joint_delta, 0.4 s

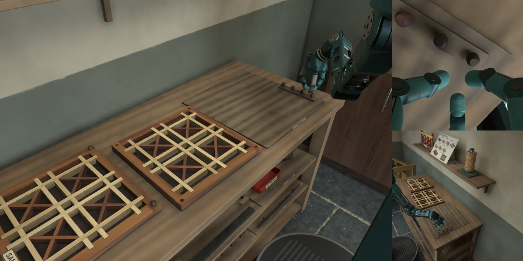R joints 59 34 76 35 -87 125, 403 -404 75, 2 1 -100, -100 -3 -2, 22, tips 0 -19 153, 16 9 152, -17 10 152. Torso joints 679. Base. Camera -98 803 745, 57 -56 -60, -70 -71 0

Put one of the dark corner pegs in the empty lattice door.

R514523451490520484500t500500500i500501500m500500500
